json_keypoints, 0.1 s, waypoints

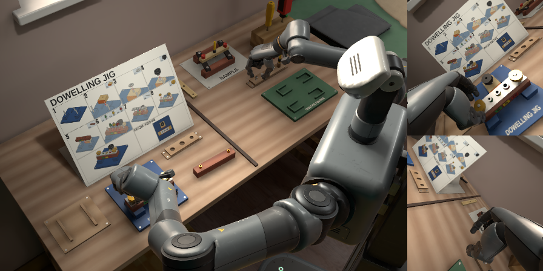R 442 -400 124, 0 0 -100, 100 6 0, 14, tips 17 25 123, 25 67 125, 6 44 75, -13 40 67. L 572 200 94, 0 0 -100, -89 46 0, 35, tips 18 -20 123, 26 -72 125, 6 -72 125, -13 -41 60. Base. Camera 55 770 1226, 29 -58 -76, -89 -46 1
{"right": {"points": [442.1, -399.7, 244.3, 425.4, -400.7, 124.2, 459.0, -398.9, 124.3], "thumb": [16.8, 25.5, 123.2], "index": [25.3, 67.1, 124.8], "middle": [5.6, 44.1, 74.5], "ring": [-13.1, 40.1, 66.5]}, "left": {"points": [572.1, 199.7, 214.5, 547.8, 212.4, 94.4, 597.1, 187.2, 94.5], "thumb": [18.2, -19.8, 123.2], "index": [25.8, -71.7, 124.6], "middle": [5.6, -71.7, 124.9], "ring": [-13.3, -41.2, 60.2]}, "base": [0.0, 0.0, 0.000]}

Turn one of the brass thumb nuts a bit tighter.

{"right": {"points": [442.2, -400.4, 244.6, 426.0, -400.6, 124.5, 458.9, -398.4, 124.6], "thumb": [17.0, 24.7, 123.1], "index": [25.6, 66.7, 124.8], "middle": [5.6, 43.9, 74.1], "ring": [-13.3, 40.1, 66.1]}, "left": {"points": [565.3, 192.9, 290.0, 530.2, 211.4, 170.0, 600.8, 175.1, 170.0], "thumb": [16.5, -8.7, 123.2], "index": [26.8, -84.7, 124.6], "middle": [5.6, -84.7, 124.9], "ring": [-13.2, -40.7, 66.2]}, "base": [-0.1, 0.0, 0.001]}
